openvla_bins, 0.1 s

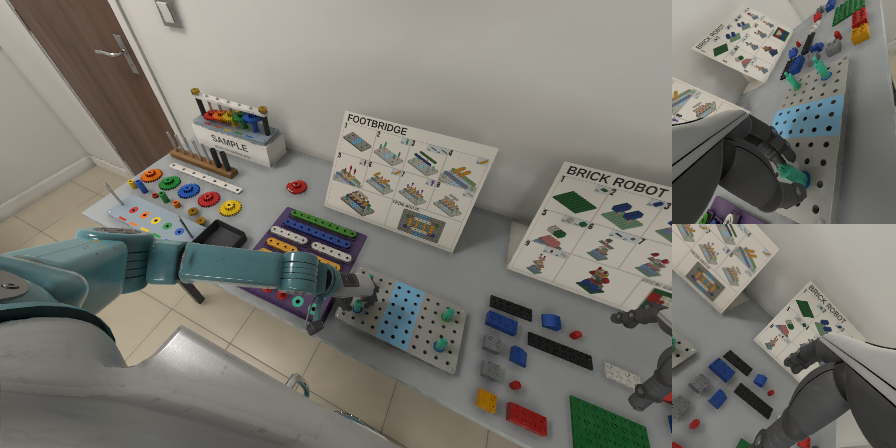R 413 186 385, 0 64 77, 43 -69 58, 96, tips 15 -12 123, 21 106 124, 4 106 125. L 51 189 650, 7 62 78, -95 29 -14, 27, tips 15 -25 125, 24 -68 126, 7 -68 126. Base. Camera 669, 0 -64 -77

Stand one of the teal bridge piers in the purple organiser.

128 128 128 128 128 128 255 128 128 128 128 128 128 128 128 128 128 128 128 128 128 128 53 128 123 128 128 134 128 128 132 128 128 128 128
